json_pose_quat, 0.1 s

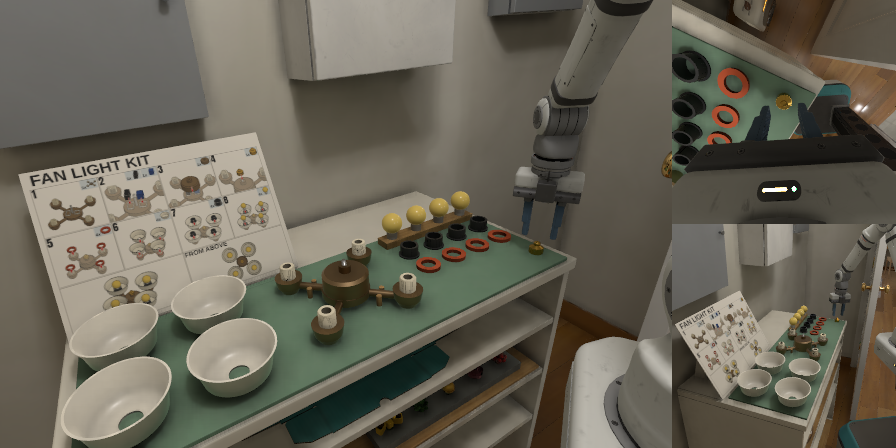R 245 -405 59, 1 0 -100, -100 0 -1, 39. Base. Camera 216 378 429, 49 -76 -43, -85 -52 -7
{"arm": {"position": [0.245, -0.405, 0.059], "rotation": [0.001, -0.709, 0.706, -0.003], "gripper": 0.039}, "base": [0.000, 0.000, 0.000]}

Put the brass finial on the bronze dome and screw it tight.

{"arm": {"position": [0.245, -0.406, 0.040]}}
